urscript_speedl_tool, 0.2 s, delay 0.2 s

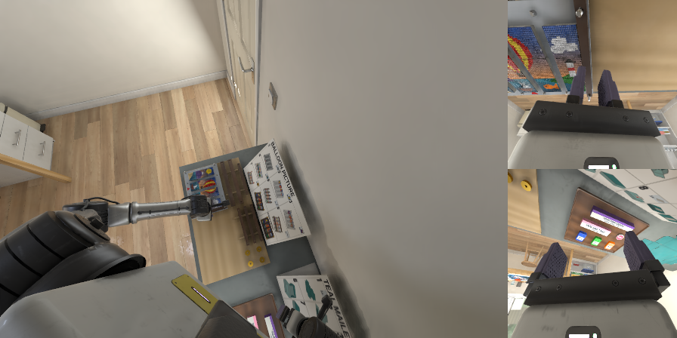R 127 718 -244, -17 98 -13, 79 6 -61, 94. L -218 899 128, 0 100 1, 7 1 -100, 24. Base. Camera 1794, 0 93 36, 100 0 0

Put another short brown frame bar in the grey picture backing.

speedl(in_tool([0.000, 0.000, 0.000, 0.00, 0.00, 0.00]), a=5) # right
rq_move(0) # right
speedl(in_tool([0.219, -0.049, 0.000, 0.02, -0.01, 1.99]), a=5) # left
rq_move(190) # left
set_base([0.000, 0.000, 0.00])
